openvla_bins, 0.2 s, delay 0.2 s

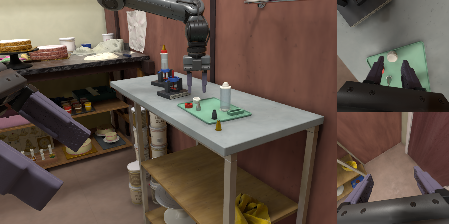R -103 44 272, 76 61 23, 4 31 -95, 94. L 106 -85 1056, 4 94 33, 100 -1 -8, 41. Base. Camera 330, -4 -94 -33

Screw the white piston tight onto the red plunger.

128 128 128 128 128 128 255 128 130 128 133 112 123 112 128 128 128
